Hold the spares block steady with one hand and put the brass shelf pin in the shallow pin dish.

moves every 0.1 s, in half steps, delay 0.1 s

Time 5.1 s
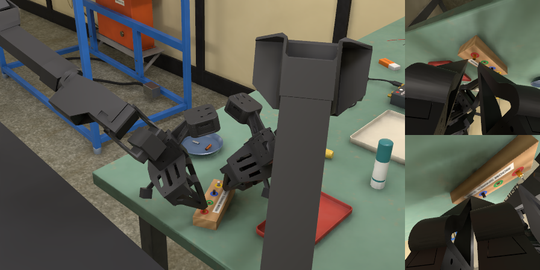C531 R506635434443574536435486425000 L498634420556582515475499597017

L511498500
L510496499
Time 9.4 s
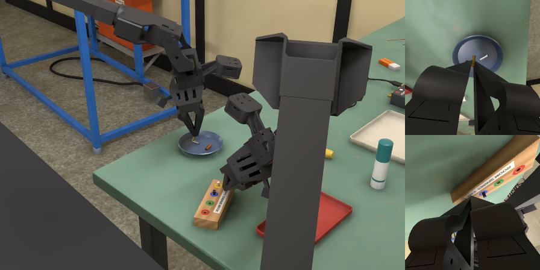C531 R506635434443574536435486425000 L494634475518598503489499599004

L502520496
L502510496
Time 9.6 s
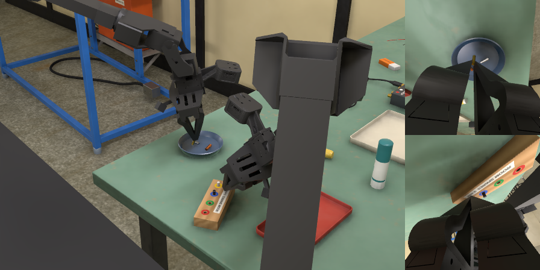C531 R506635434443574536435486425000 L493636474518598503489499599004

hold
L503496497
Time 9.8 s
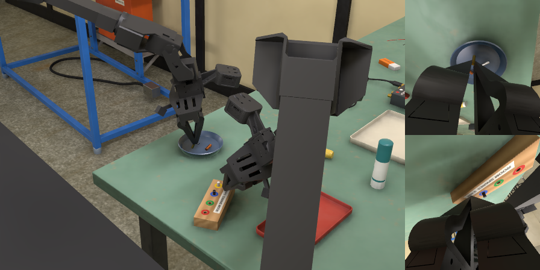C531 R506635434443574536435486425000 L493638474517598503489499599004

hold
hold
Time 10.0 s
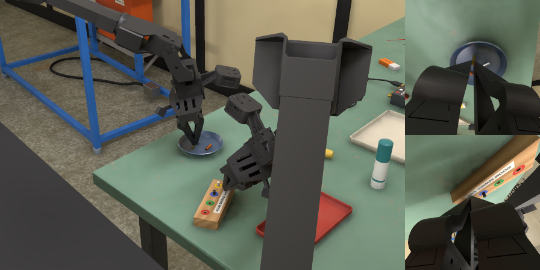C531 R506635434443574536435486425000 L493638474517598503489499599004

L510476499500500494500
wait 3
L510476499500500494511
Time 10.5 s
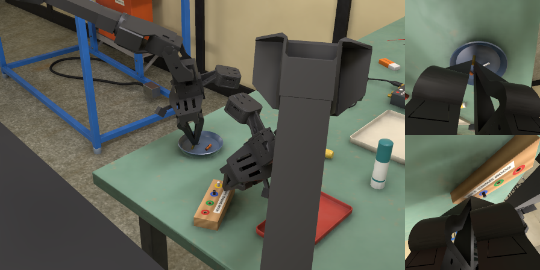C531 R506635434443574536435486425000 L493638474517598503489499599004

hold
hold
